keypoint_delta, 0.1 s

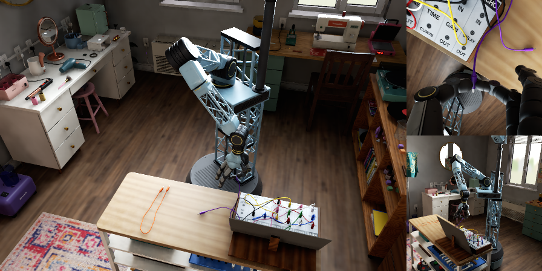R 171 1258 1183, 1 100 -5, -97 0 -25, 4, tips 0 -15 158, 30 95 176, 0 12 160, -30 95 177. Base. Camera 1410, 0 63 77, 100 0 0

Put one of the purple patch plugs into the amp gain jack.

R505510513501498475510498478t500517489m500474482r500501499 B500500500
